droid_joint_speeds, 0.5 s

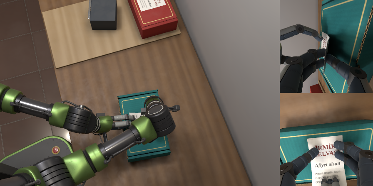R joints -3 22 66 37 -75 106, 621 -127 103, -1 -2 -100, -31 -95 2, 30, tips 0 -24 145, 12 23 146, -12 23 147. L joints -43 5 79 -12 -63 29, 546 -104 106, 86 -26 -43, -41 14 -90, 0, tips 0 5 144, 12 -7 146, -12 -8 146. Torso joints 817. Base. Camera 433 -381 1208, 16 31 -94, 89 -46 0

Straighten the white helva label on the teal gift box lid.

[0.00, 0.02, -0.14, 0.02, 0.09, -0.07, 0.76, 0.000, 0.000, 0.000, 0.000, 0.000, 0.000, 0.000, 0.000, 0.000, 0.00, 0.01, -0.01, 0.00, 0.00, 0.00, 1.00, 0.000, 0.000, 0.000, 0.000, 0.000, 0.000, 0.000, 0.000, 0.000, 0.000, 0.000, 0.000, 0.000]
